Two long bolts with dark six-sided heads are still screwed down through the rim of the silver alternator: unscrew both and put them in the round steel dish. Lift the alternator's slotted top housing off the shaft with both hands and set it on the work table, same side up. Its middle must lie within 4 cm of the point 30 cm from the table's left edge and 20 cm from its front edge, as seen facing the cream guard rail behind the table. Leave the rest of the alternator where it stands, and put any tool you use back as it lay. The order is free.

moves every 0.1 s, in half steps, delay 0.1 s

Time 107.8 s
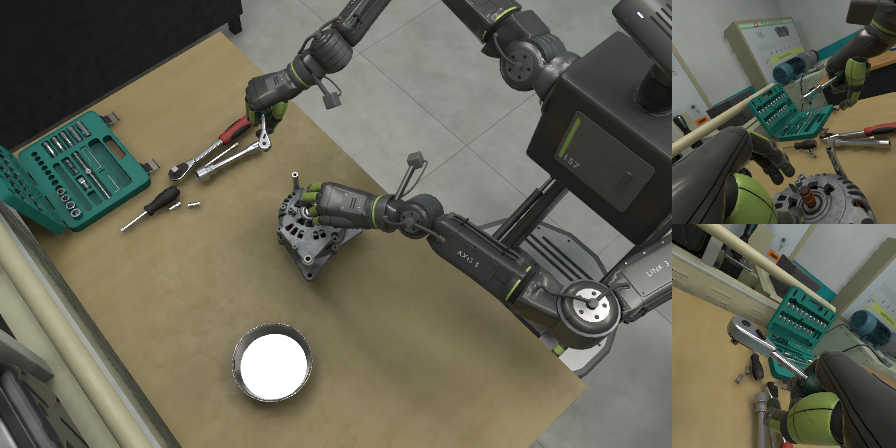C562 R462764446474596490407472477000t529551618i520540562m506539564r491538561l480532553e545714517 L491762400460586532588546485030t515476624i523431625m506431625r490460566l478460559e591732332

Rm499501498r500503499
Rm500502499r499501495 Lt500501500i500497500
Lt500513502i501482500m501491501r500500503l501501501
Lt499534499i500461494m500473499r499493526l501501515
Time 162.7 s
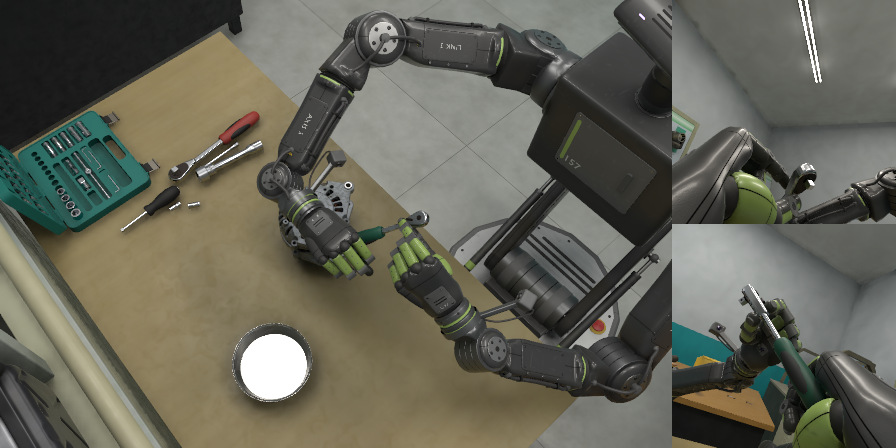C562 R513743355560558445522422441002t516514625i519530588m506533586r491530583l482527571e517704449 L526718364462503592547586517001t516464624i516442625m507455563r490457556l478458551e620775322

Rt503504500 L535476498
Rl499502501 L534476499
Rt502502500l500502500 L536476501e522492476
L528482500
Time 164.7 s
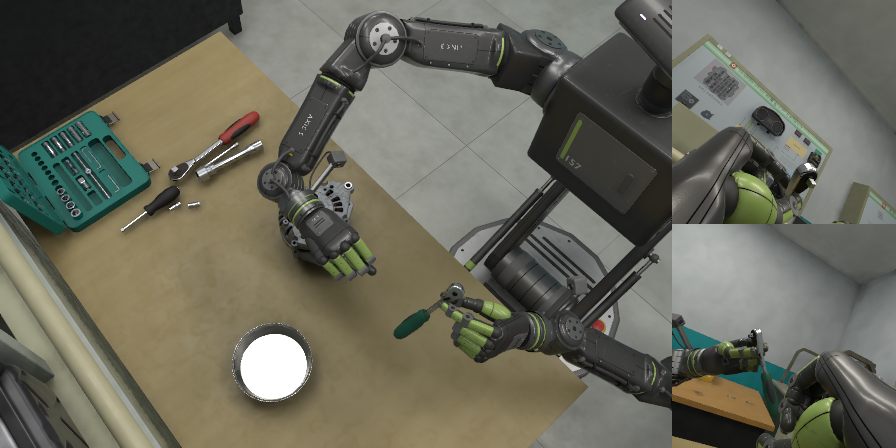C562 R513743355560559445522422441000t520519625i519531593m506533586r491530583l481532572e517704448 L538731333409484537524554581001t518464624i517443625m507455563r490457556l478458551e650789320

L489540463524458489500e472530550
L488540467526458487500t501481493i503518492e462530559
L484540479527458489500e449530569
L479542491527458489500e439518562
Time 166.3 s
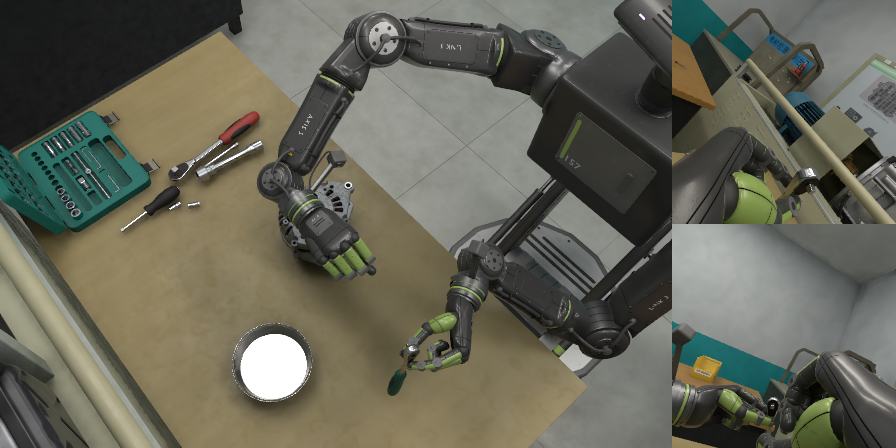C562 R513743355560559445522422441000t520519625i519531593m506533586r491530583l481532572e517704449 L526755324409506459460511591000t516464624i518442625m507455563r490457556l478458551e622794347

R491488508501506506500
R487484510501508508500 Lt504482493
R480480515501510511500
R476476519501512511500
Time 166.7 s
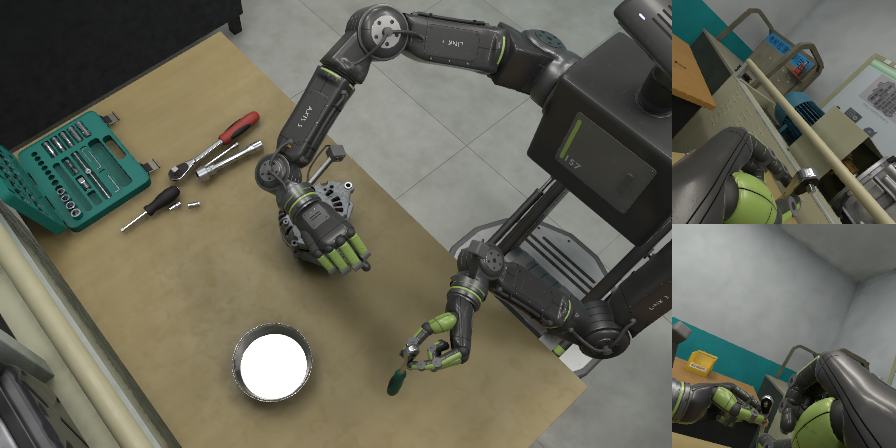C562 R509740357554562443522424439000t520519625i519531593m506533586r491530583l481532572e518700452 L526755324409506459460511591000t516464624i518442625m507455563r490457556l478458551e623794347

R472474521500516513500e511472527
R470470524501518514500e514466530
R466466529502520517500e516466534
R462464536500522516500e518468541
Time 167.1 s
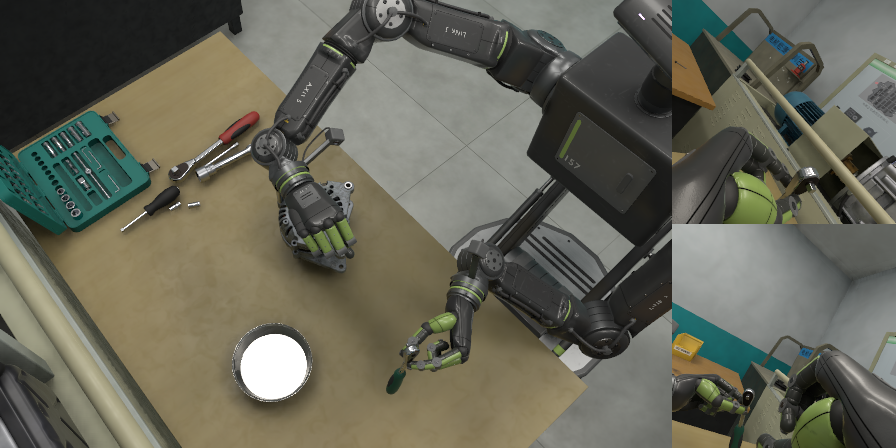C562 R502735362541567438522427436000t520519625i519531593m506533586r491530583l481532572e521693459 L526755324409506460460511591000t516464624i518442625m507455563r490457556l478458551e623794347

R459462541500524516500e520470545
R456458547499524517500e522470549
R457458553499526517500e525472554
R455458559499528517500e530474558
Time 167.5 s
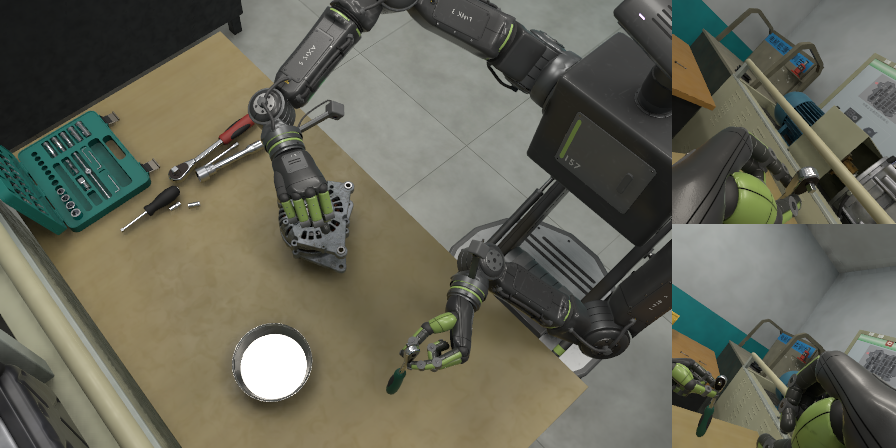C562 R491728371520570432519429432000t520519625i519531593m506533586r491530583l481532572e526687470 L526755324409506460460511591000t516464624i518442625m507455563r490457556l478458551e623793347

R457456563499530517500e533478561
R459456570497532516500e535482565
R461460574496532515500e537488566
R464464576494532513500e537494566
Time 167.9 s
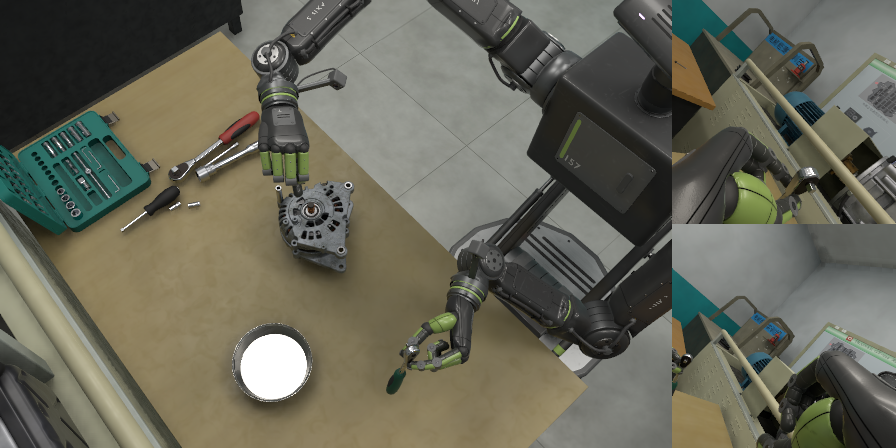C562 R480719386496570429511430430000t520519625i519531593m506533586r491530583l481532572e533683484 L526755324409506460460511591000t516464624i518442625m507455563r490457556l478458551e623794347

R468468577496532512500e538500567 Lt504481493
R471474577494532511500e538508567
R474480577492530509500
R481486574491530505500
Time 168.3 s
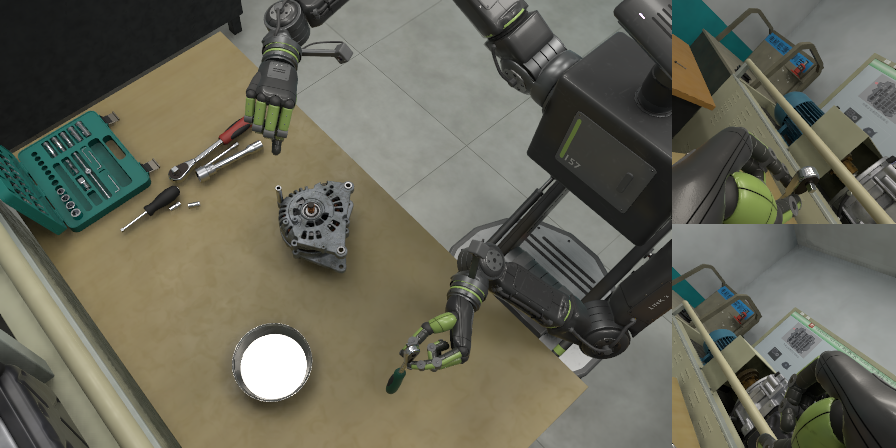C562 R472713402473566430501427432000t520519625i519531593m506533586r491530583l481532572e542685498 L526755324409506460460511591000t517464624i518442625m507455563r490457556l478458551e623794347

R486492568492528504500
R490498559492526501500
R494506552493524499500
R497514542493524496500e520548548
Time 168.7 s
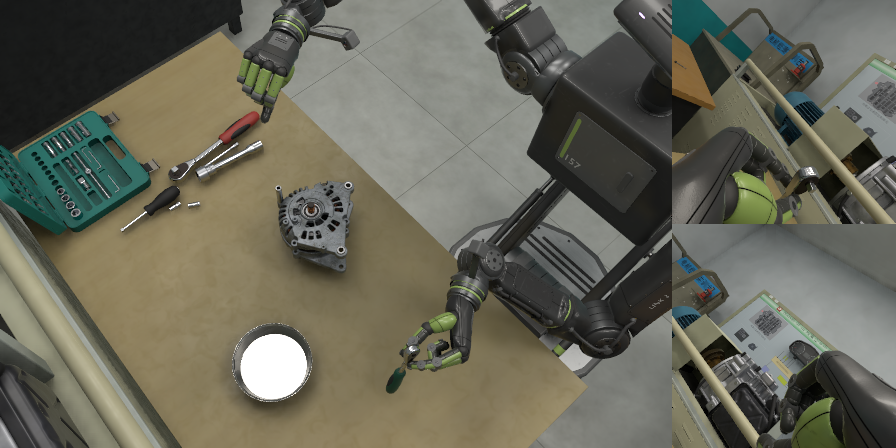C562 R468712417458560433489423438000t520519625i519531593m506533586r491530583l481532572e548692510 L526755324409506460460511591000t517464624i518442625m507455563r490457556l478458551e623794347

R500520531492522494500e516556544
R505526519492518491500e511556534
R506530508492516488500e506556528
R511532496493516484500e498556519
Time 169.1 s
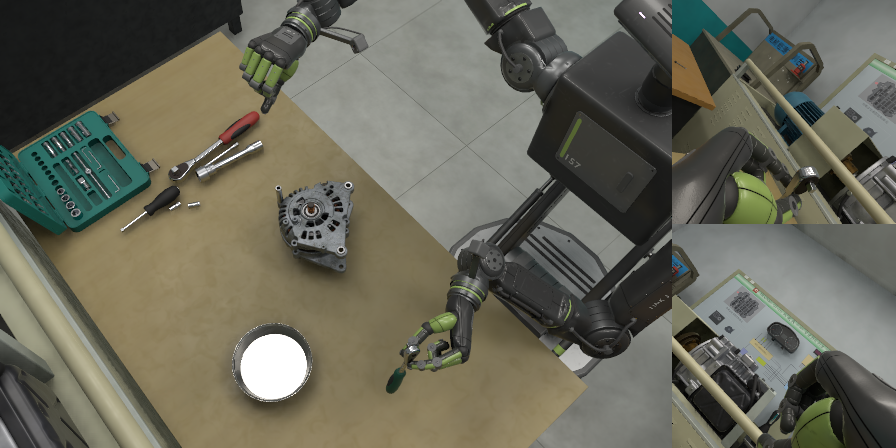C562 R467717423451559436475420445000t520519625i519531593m506533586r491530583l481532572e551704518 L526755324409506460460511591000t517464624i518442625m507455563r490457556l478458551e623794347

R515532484494514482500
R519532474495512483500 Lt505481493
R523530465497508485500
R529526459497506485500
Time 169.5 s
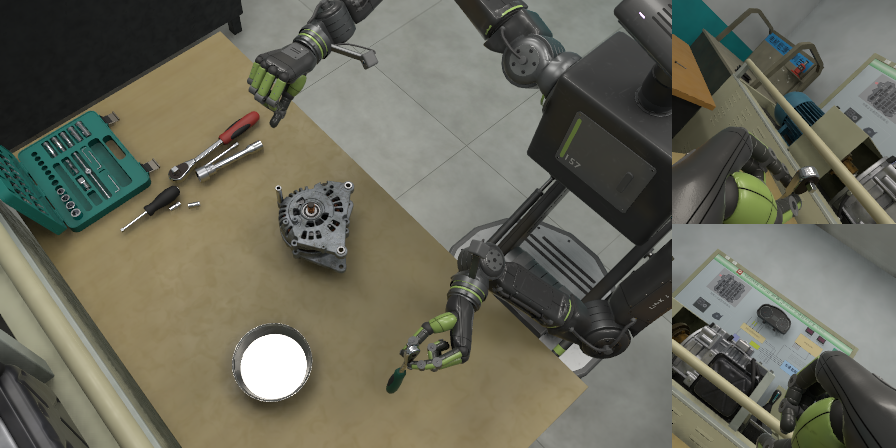C562 R470725420452562438460422452000t520519625i519531593m506533586r491530583l481532572e548716520 L527755324409506460460511591000t517464624i518443625m507455563r490457556l478458551e623794347

R532520454499506486500
R535514451502504488500
R538510451503502490500
R541506453504500493500
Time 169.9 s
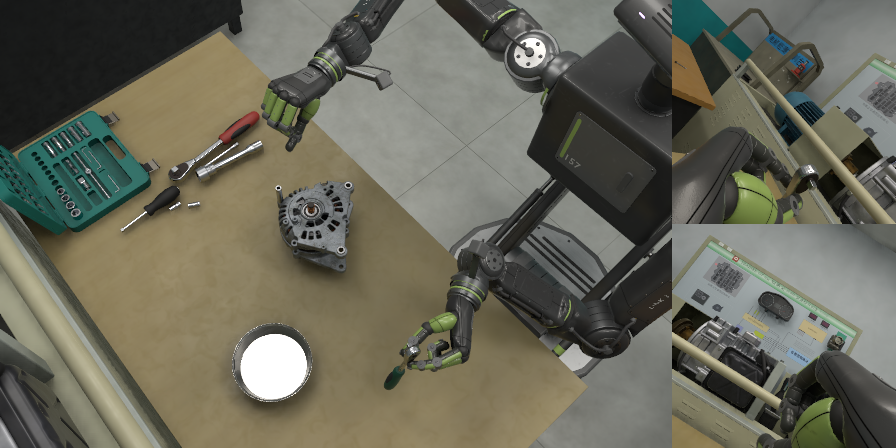C562 R477730410456567440451426453000t520519625i519531593m506533586r491530583l481532572e543724517 L526755324409506459460511591001t518464624i518443625m507455563r490457556l478458551e623794347

R542502455504500495500
R543498457505500497500
R541496459507500498500e473512476 Le497500503
R540494463506500499500
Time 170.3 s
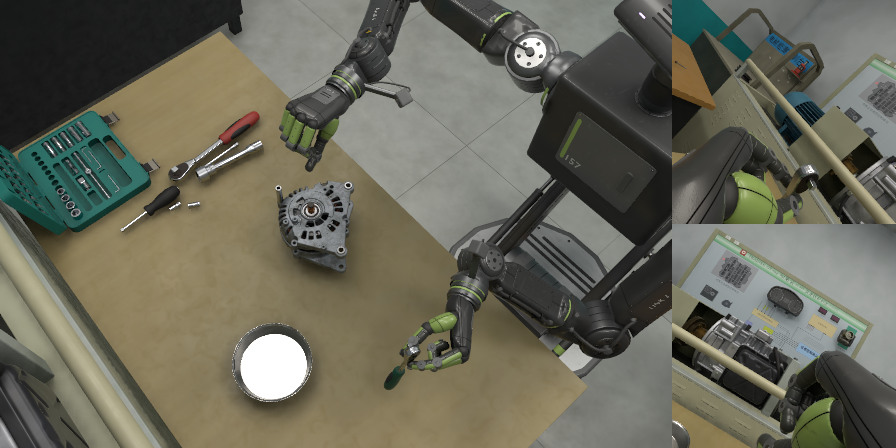C562 R486731401459571442448430451000t520519625i519531593m506533586r491530583l481532572e538728512 L526755324409506459460511591001t518464624i518443625m507455563r490457556l478458551e623794347

R545490464507500501500
R541492469506498502500
R533492475506500502500e485494483 Le500500500
R531492481506500502500e487490484
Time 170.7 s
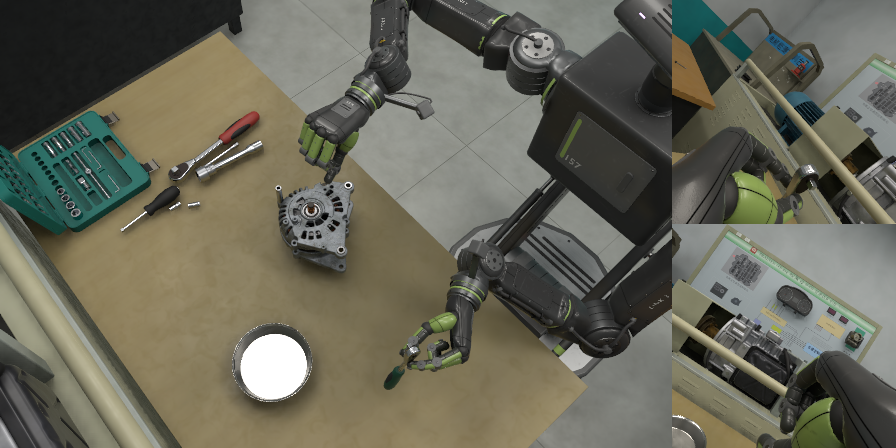C562 R493730394459573445449432447000t520519625i519531593m506533586r491530583l481532572e533727507 L526755324409506460460511591001t518464624i518443625m507455563r490457556l478458551e623794347

R527490486505500504500e491492485
R524494486505500504500e492494488
R519492490505500504500
R516494493
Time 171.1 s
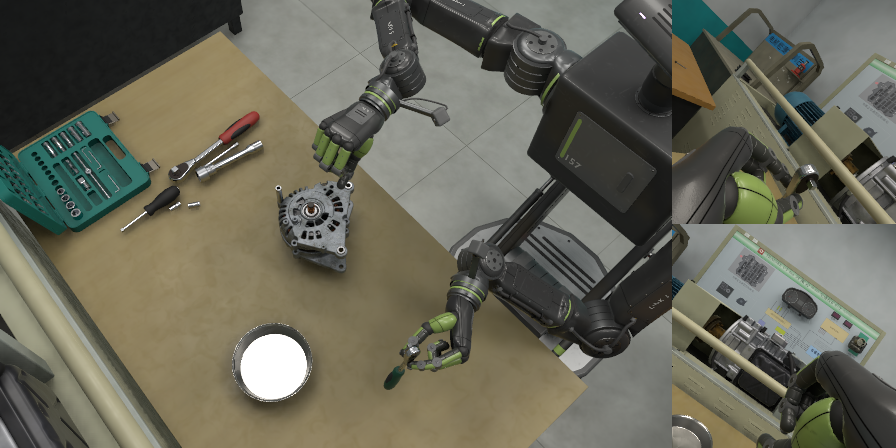C562 R498729391457574448450433445000t520519625i519531593m506533586r491530583l481532572e530726504 L526755324409506459460511591001t518464624i518443625m507455563r490457556l478458551e623794347

R515494494502500501500
hold
R507496498502500501500
hold
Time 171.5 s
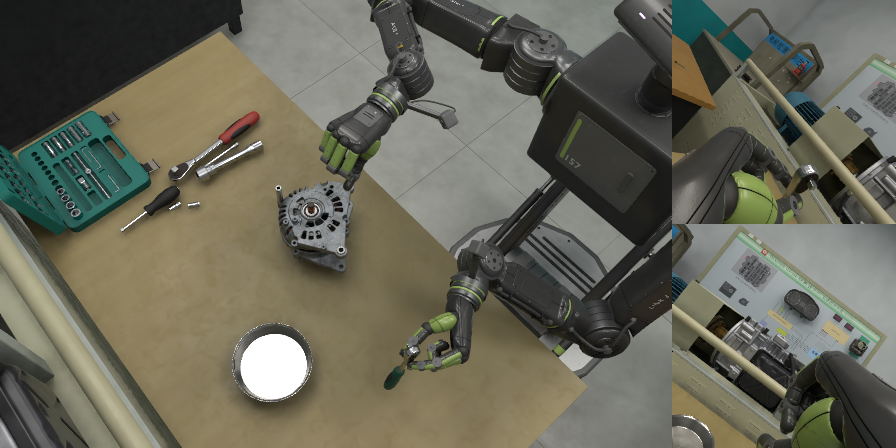C562 R500728391456574449451433444000t520519625i519531593m506533586r491530583l481532572e530726503 L526755324409506459460511591001t518464624i518443625m507455563r490457556l478458551e623794347

hold
Lt502481493
hold
hold
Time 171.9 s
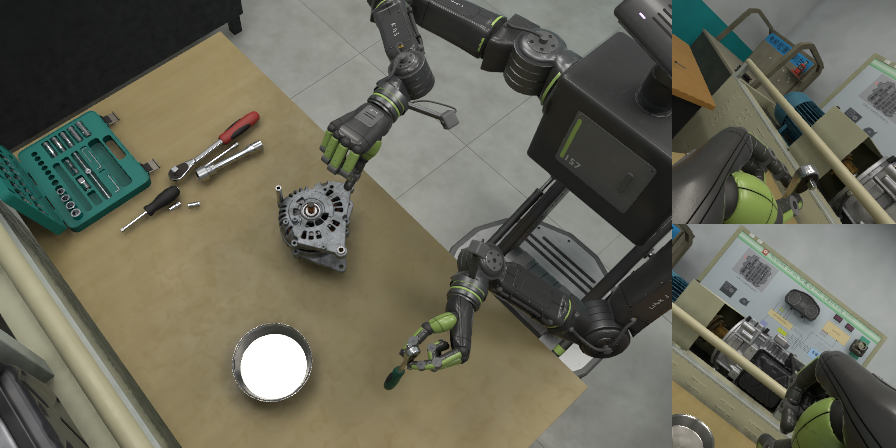C562 R500728391456574450451433444000t520519625i519531593m506533586r491530583l481532572e529726503 L526755324409506460460511591000t517464624i518443625m507455563r490457556l478458551e623794347

Rt502500500
Rt502497501i500504507m500501504
Rt500489501i502521526m499508513r500501497l500500499
Rt497479501i503548534m499538535r500504491l500502496
Rt496475498i504562522m500555534r500506489l499504492
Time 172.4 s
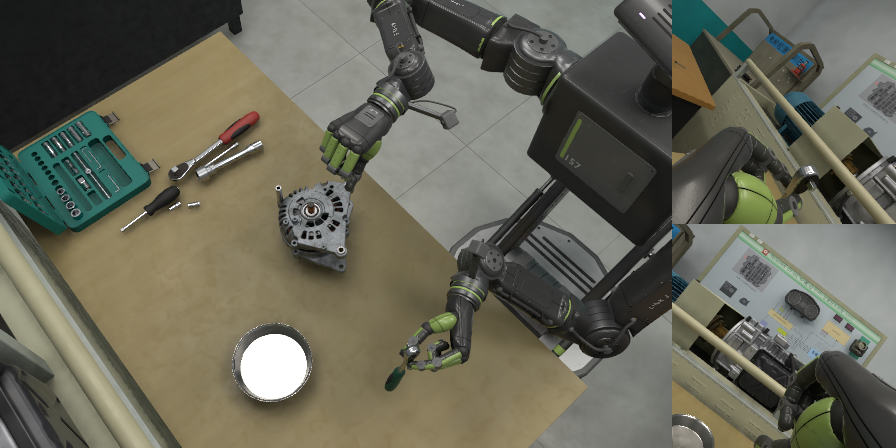C562 R500728391456574450451433444014t521512626i521543612m505538596r491531580l481532571e529726503 L526755324409506460460511591000t517464624i518443625m507455563r490457556l478458551e623794347

Rt496482497i502546506m501556521r499508488l499504492
Rt496489497i501528497l499505493
Ri500512497m501520499
hold
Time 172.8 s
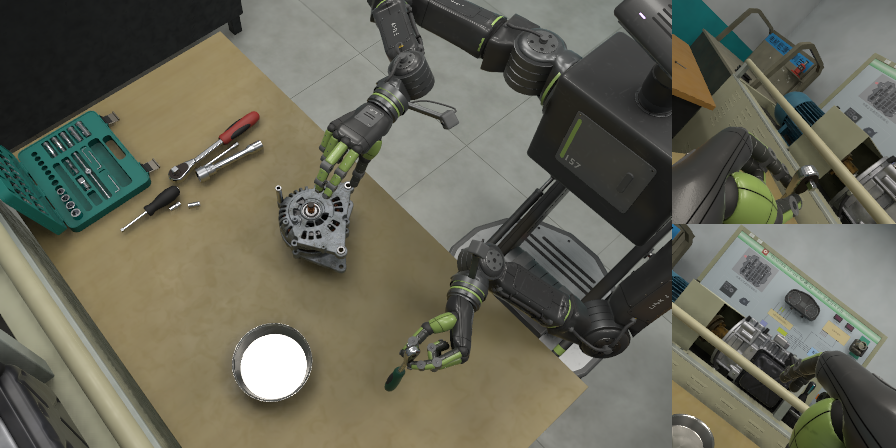C562 R500728391456574450451433444096t515489623i524602625m506599626r490539567l479538561e529726503 L526755324409506460460511591000t517464624i518443625m507455563r490457556l478458551e623794347

hold
Ri500501500r500501500l500500499
hold
hold
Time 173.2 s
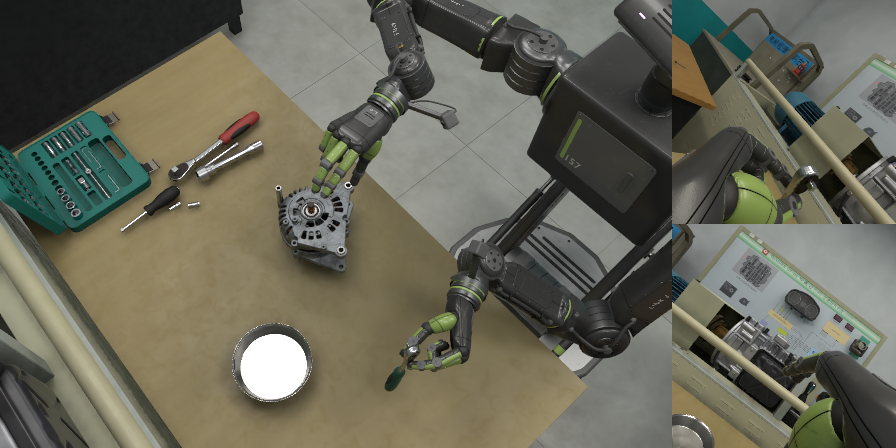C562 R500728391456574450451433444096t515487623i524606624m506606625r490540566l479539560e529726503 L526755324409506460460511591000t517464624i518443625m507455563r490457556l478458551e623794347

hold
R516496459506510489500t500516501i500488501m500487500
R530494416512520479500t500512501e426468372
R539494392516524474500t500514500i500487500m500487500
R539494395519524474500t500512500i500489500m500487500
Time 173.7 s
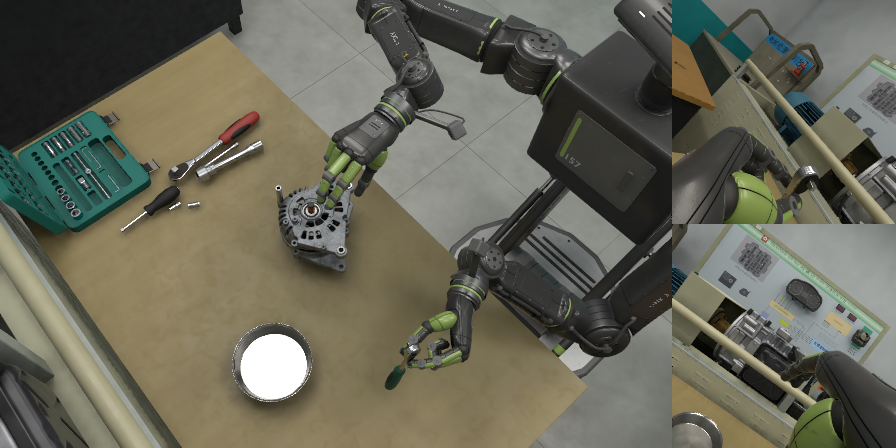C562 R504728380460581458440442445079t515500624i523594625m506594625r490540566l479539560e518720481 L526755324409506459460511591000t517464624i518443625m507455563r490457556l478458551e623794347

R540494401517524473500t500514500i500488500m500488500
R539492405516524474500t500513500i500488500m500488500e494452346
R539494405516524477500t500505500i500493500e511454354
R538496402516522477500t501508500r500500499l500500499e525462358
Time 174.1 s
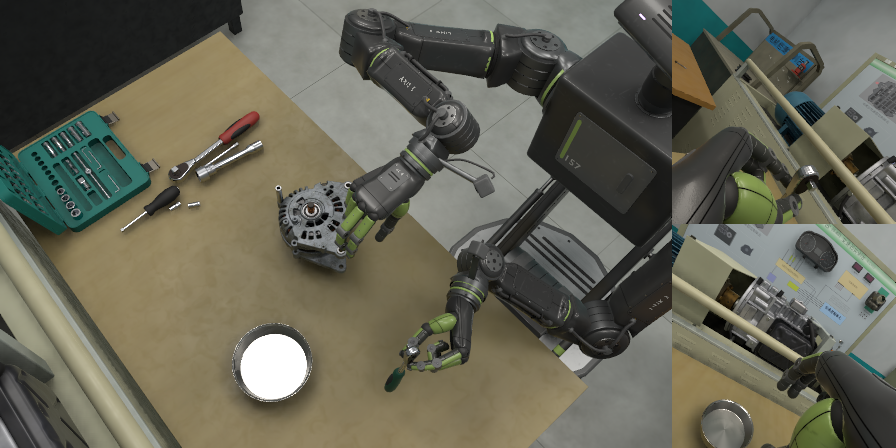C562 R511728359471593476421462452049t515515624i523580625m506580625r490540566l479539560e515710447 L526755324409506459460511591000t517464624i518443625m507455563r490457556l478458551e622794347

R538500402516522474500t500502500i500496500m500496500r500500499l500501500
R537506407515522476500t500503500r500499500l500500501
R537518414514520480500t501511498i500493499m500494499r500500499l500500499
R536534421510516485500t501500500i500499500m500500501r500500501l500499500
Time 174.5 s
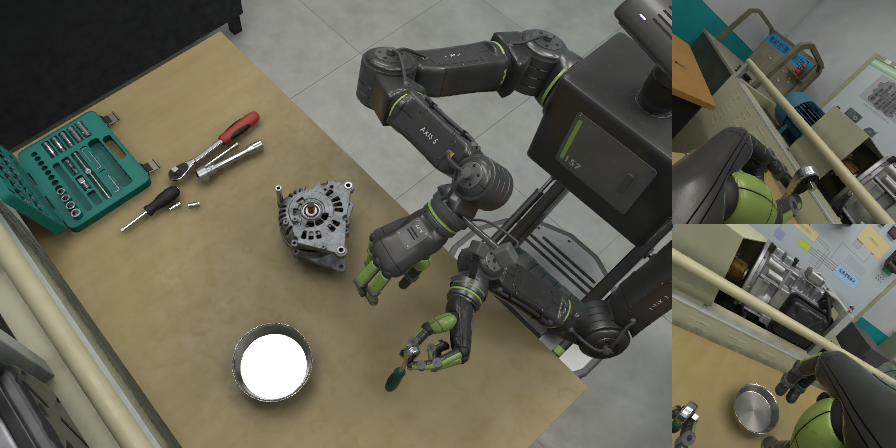C562 R520730339486599491409483463041t515519624i523575625m506575625r490540566l479539560e525706420 L526755323409506459460511591000t517464624i518443625m507455563r490457556l478458551e622794347

R537550427507514488500t501511498i500494499m500494499r500501499l500500499
R535554435506512489500t499495501i500502500m500501500r500500501l500500501
R523536462505506494500e531510456
hold
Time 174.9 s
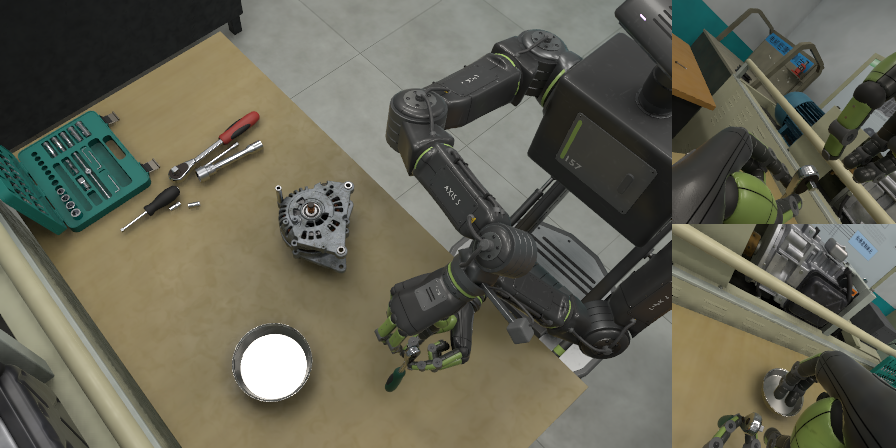C562 R527740325495600499404495471033t515524624i523572625m506572625r490540566l478539559e534710405 L527755323409506459460510591000t517464624i518443625m507455563r490457556l478458551e622794347

hold
hold
R502498501
hold
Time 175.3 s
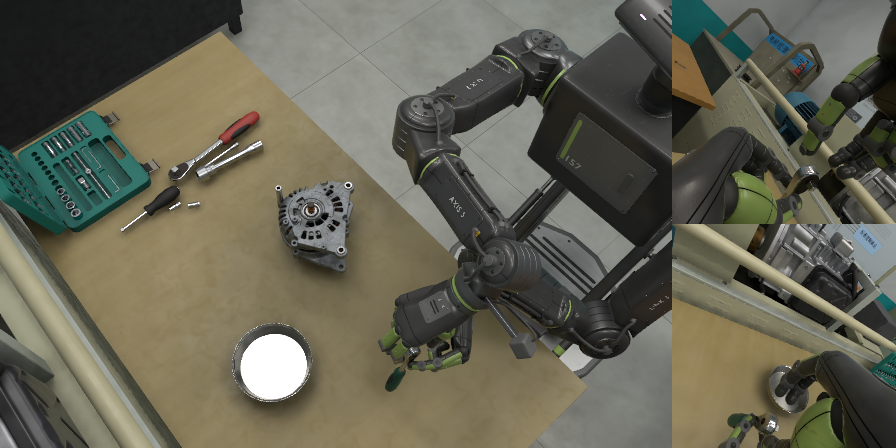C562 R527740325495600499404495471039t515520624i523574625m506574625r490540566l478539560e534709405 L527755324409506460460511591000t517464624i518443625m507455563r490457556l478458551e623794347

R502502501498498499500t501504499m500499500
R500510503497496497500t501516497i500494499m500494499r500500498l501500498
R501518506497494497500t501506499i500499500m500498500r500500499l501500500
R502520504496494499500t501516496i499492499m500492498r500500498l501500498
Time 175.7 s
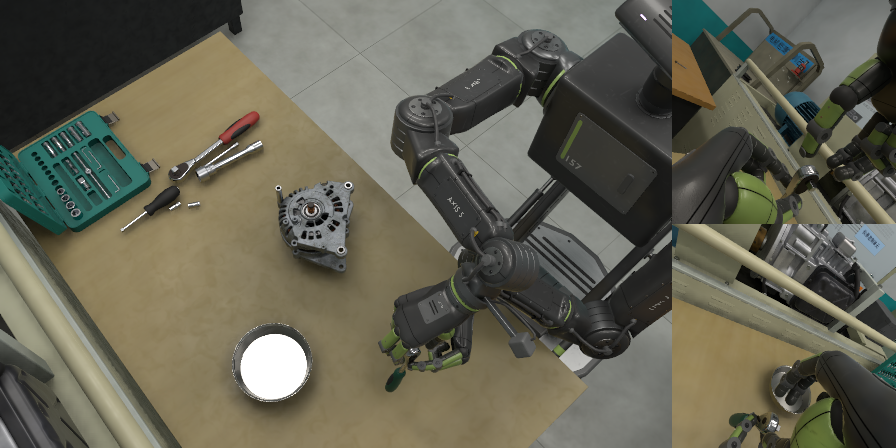C562 R527742324496600498405496469027t516529623i523571624m506571624r490540565l479539559e532711406 L527755323409506460460511591000t517464624i518443625m507455563r490457556l478458551e623794347

R502520504496494499500t499492502i500500501m500501501r500500501l500500501
R502520504497492497500t499491502
R500514503t499487503
Rt500495500
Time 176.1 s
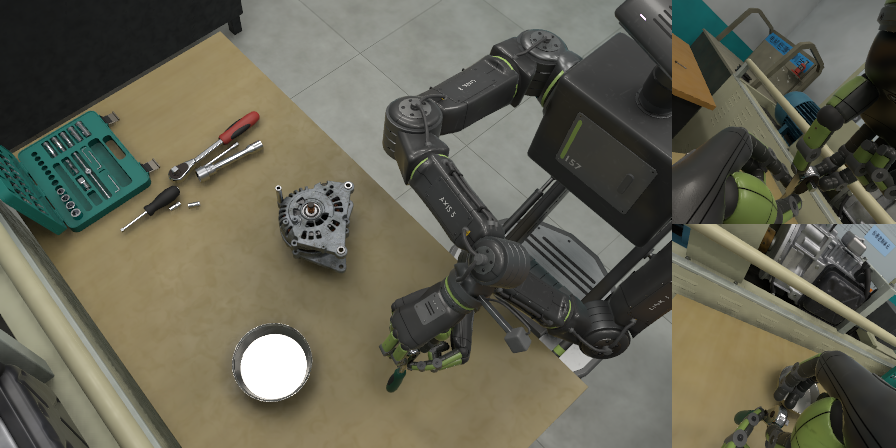C562 R528747325498600495407496465031t515524624i523570625m506570625r490540566l479539560e529714408 L527755323409506460460511591001t517464624i518443625m507455563r490457556l478458551e623794347

R503500503t500499500
hold
R502498501
hold
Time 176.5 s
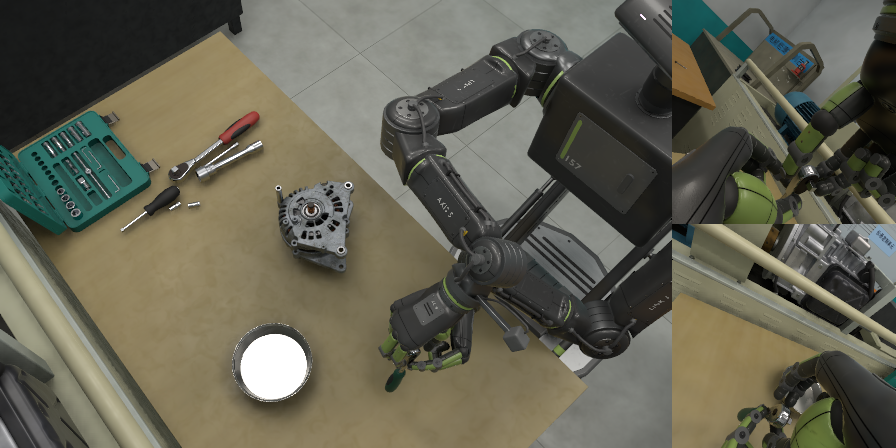C562 R528748325498600495407496464034t515522624i523571625m506571625r490540566l479539560e529715409 L527755323409506460460511591001t517464624i518443625m507455563r490457556l478458551e623794347

Rt500505500i500495500m500495500
hold
Rt500505500i500495500m500495500
Rt500504500i500495500m500495500
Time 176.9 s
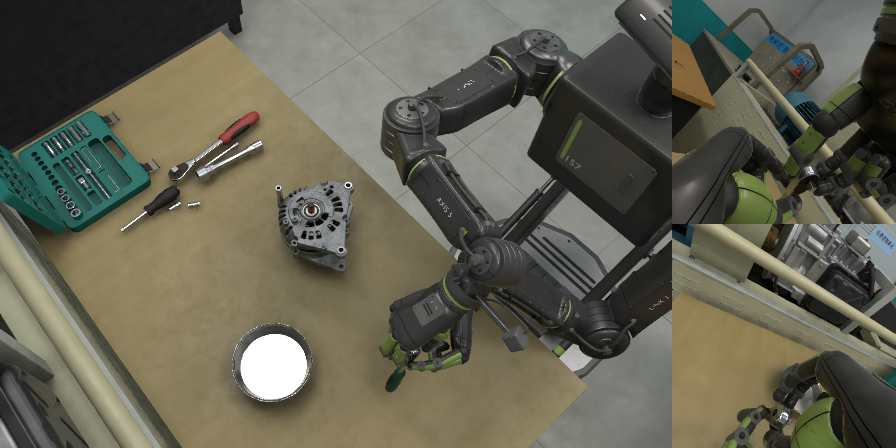C562 R528748325498600495407496464025t515526624i523567625m506567625r490540566l479539560e529715409 L527755323409506460460511591000t517464624i518443625m507455563r490457556l478458551e623794347

Rt500504500i500495500m500495500
Rt500501500i500499500m500500499
Rt501507498i500497498m500497498r500500499l500500499
Rt501515495i499494497m500494497r500500497l501500497
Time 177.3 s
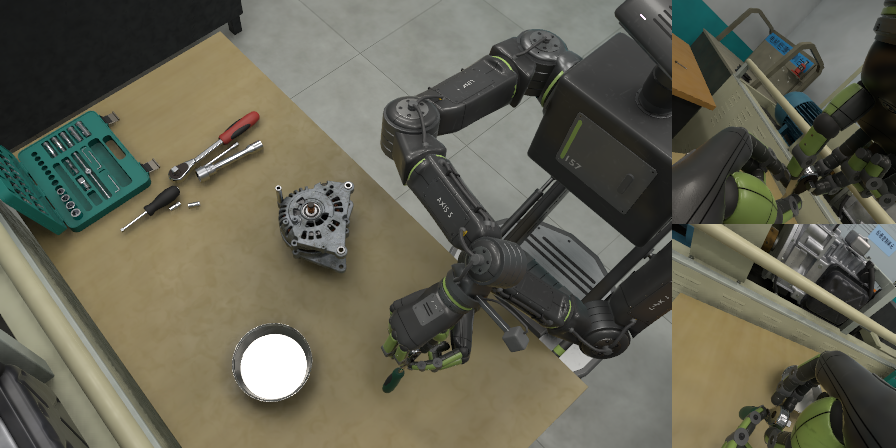C562 R528748325498600495407496464022t515528625i524564626m506565625r490540566l479539560e529715409 L527755323409506460460511591001t517464624i518443625m507455563r490457556l478458551e623794347

Rt502520494i499490497m500490497
Rt502518495r500500497l501501497
Rr500500497l501500497
Rr500500497l500500498 Lt504481493i501518493
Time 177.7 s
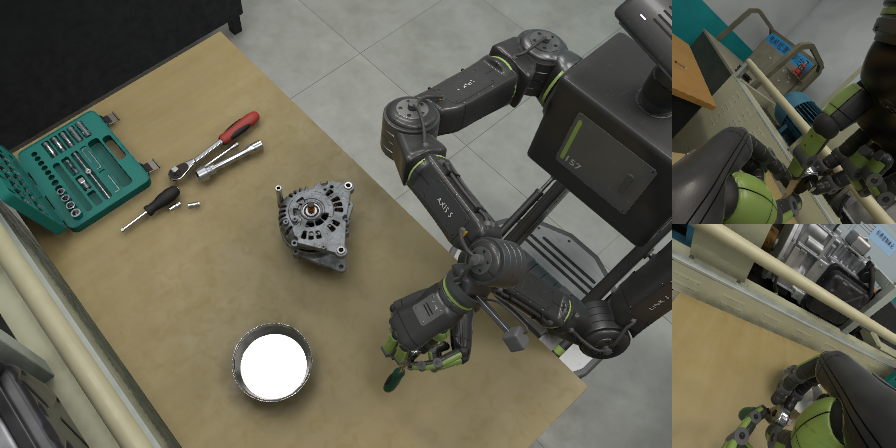C562 R528748325498600495407496464018t515530624i524563625m507564625r490540562l479539556e529715409 L527755323409506460460511591000t517464624i518443625m507455563r490457556l478458551e623794347

Rt502518494i498491497r500500497l500500498
hold
Rr500501497l500501498
R500496503
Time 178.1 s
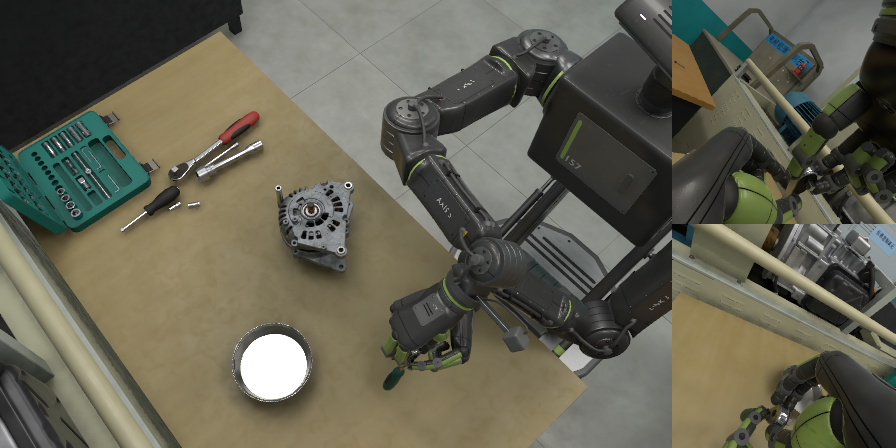C562 R528748325498600495407496464018t515530624i524563625m507564625r491540559l479540553e529715408 L527755324409506460460511591000t517464624i516443625m507455563r490457556l478458551e623794347

R499496504
Rm499490496r499501499l500501499
hold
hold
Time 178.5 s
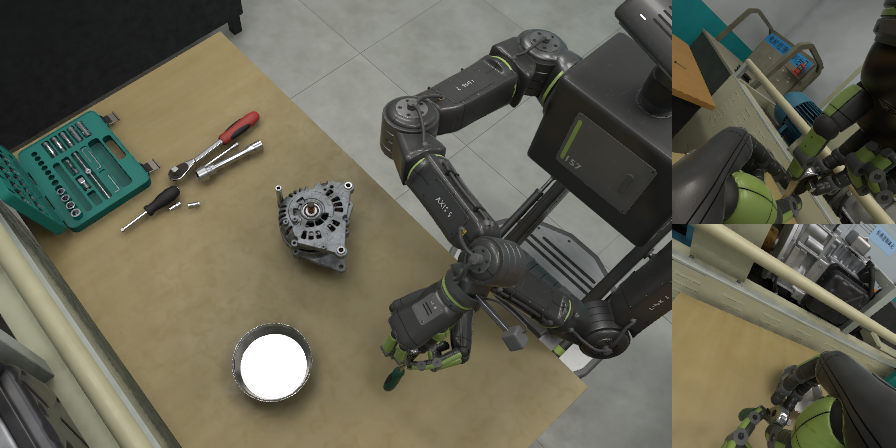C562 R527748325498600495407496464018t516530624i524563625m506564625r490541557l478541552e529715409 L526755324409506460460511591001t517465624i516443625m507455563r490457556l478458551e623794347

Rr500501499l500501499 Lt502490497i501509497
Lt500499500i500501500
Lt500502500i500498500
Lt500504500i499496500
Lt500508500i499491500m500500502r500501502l500501501
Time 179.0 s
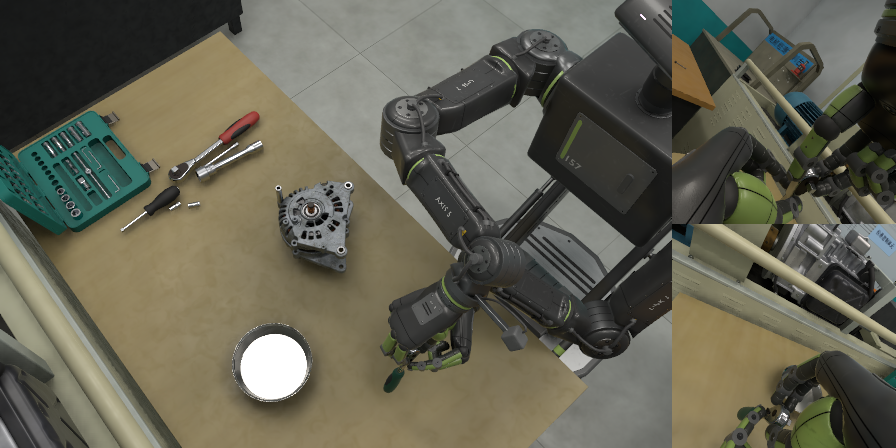C562 R527748325498600495407496464018t516530624i524563625m506564625r490542556l478542551e529715409 L527755323409506460460511591004t516467625i516441625m507455563r490457556l478458551e623794347

Lt499508500m500503504r500502506l501502505
Lt499504500m500500505r500501504l500501503
Rt500517494m500488495r500501499 Lm500502505r501503504l501502505
Rt498511497i499498500m500490496 Lm500500507r500501504l500500503
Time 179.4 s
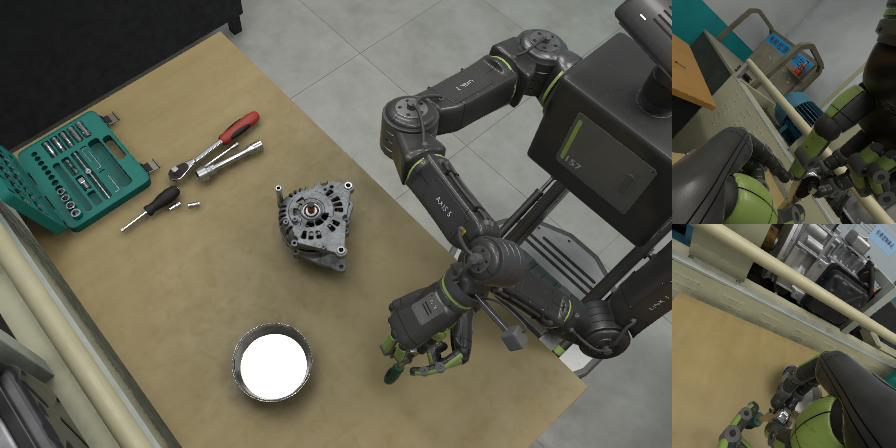C562 R527748325498600495407496464015t517532624i524559624m506564625r490542556l478542551e529715409 L527755323409506459460511591015t516474624i515433626m507456567r490458561l478459554e623794347

Lr500501505
Lr500500502l500500502
Rt498511497 Lm499499502r500500502
hold
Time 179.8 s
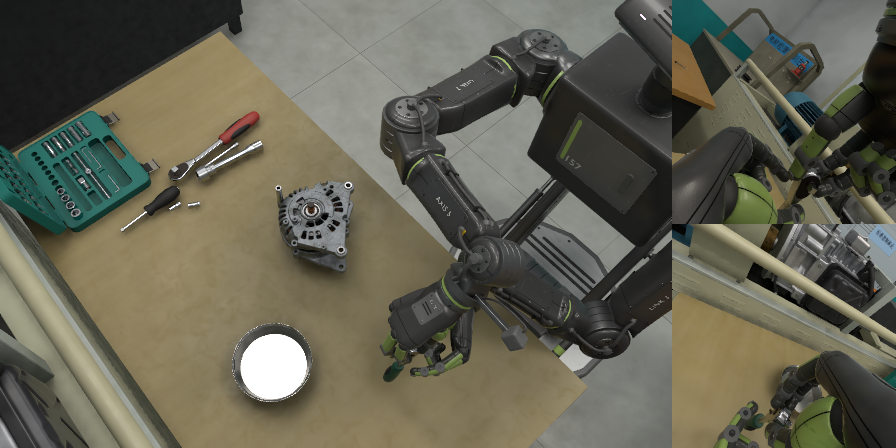C562 R527748325498600495407496464015t517531624i523559624m506564625r490543556l478542551e529715409 L527755323409506459460511591015t516474624i515432626m507457573r490460565l478460558e623794347

Ll501500501
hold
Ll501501501
hold
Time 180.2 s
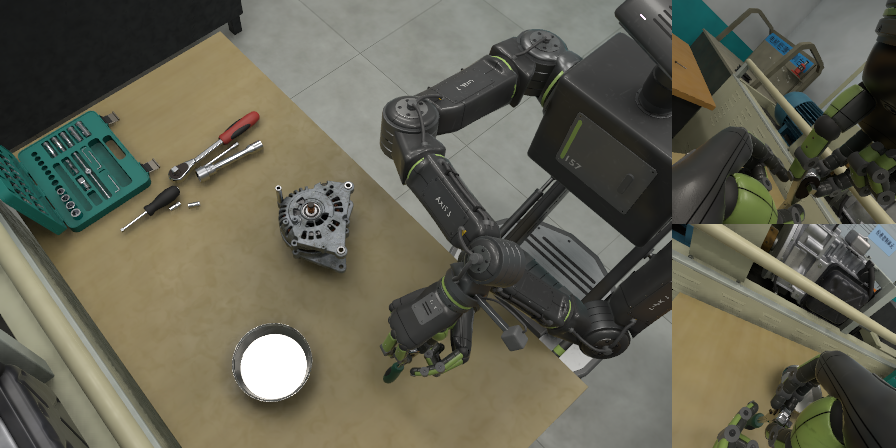C562 R527748325498600495407496464015t516531624i523559624m506564625r490543556l478542551e529715409 L527755323409506460460511591015t516474624i515432626m506456574r490460566l479460559e623794347

Rt498512496i500499500 L500498503
hold
hold
hold
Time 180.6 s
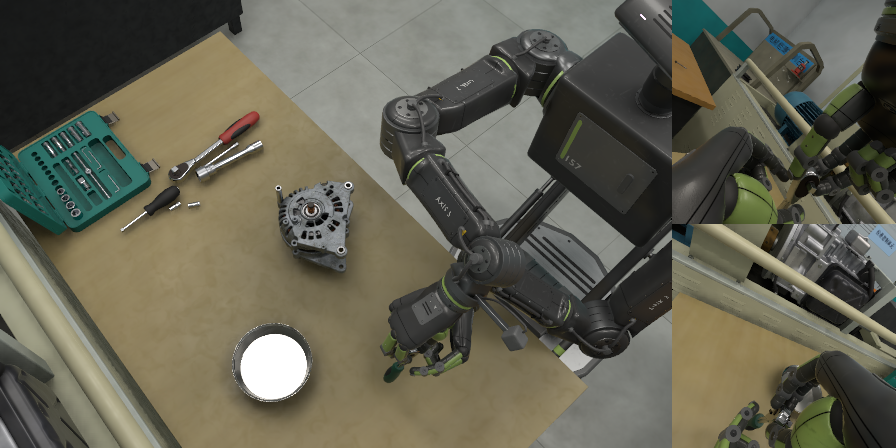C562 R527748325498600495407496464015t516531624i523559625m506564626r490543556l478542551e529715409 L526755324409506460460511591015t516474624i515432626m506456574r490460566l479461560e622794347

L515500507t499511500i500489500e507498485
L530504514t499517500i500483500e516500474
L537506515e521506481
Rt497511497 L534506515e521510494
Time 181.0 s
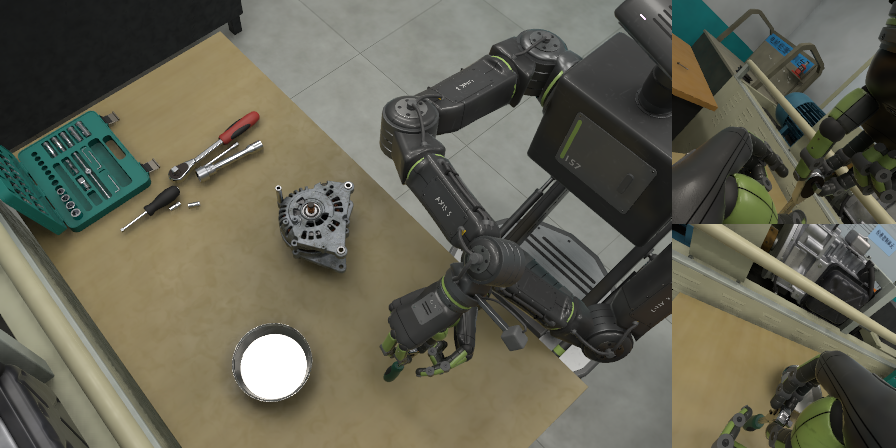C562 R527748325498600495407496464015t516531624i523559625m506564626r490543556l478542551e529715409 L530756325409506459460511591033t515486625i515419626m506456574r490460566l479461560e625794344

L521502509e513506500
hold
hold
hold
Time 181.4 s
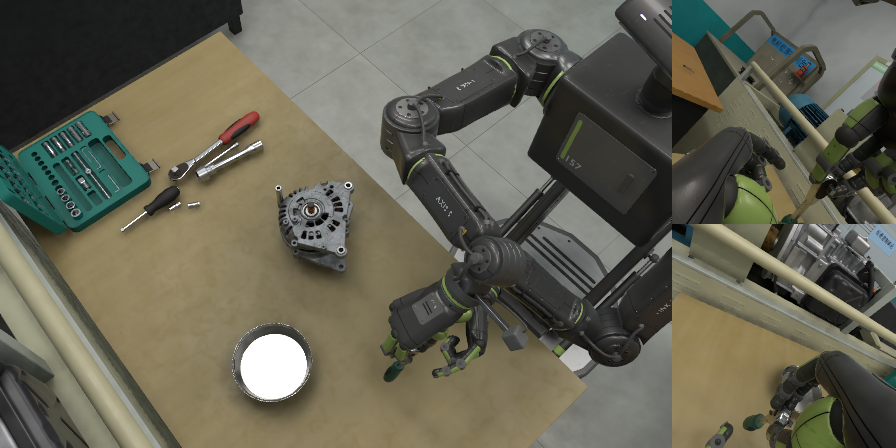C562 R527748325498600495407496464016t514531624i523559625m506564626r490543556l478542551e529715409 L534757327409506459460511591040t514491624i515415626m506456574r490460566l479461560e627795344

hold
Lt500502500i501497500m500500504
Lt500508501i502490501m499495523r500502512l500501504
Lt500516500i504483500m498472544r499492537l500499526
Lt501518498i502484498m499449543r496459553l497476546
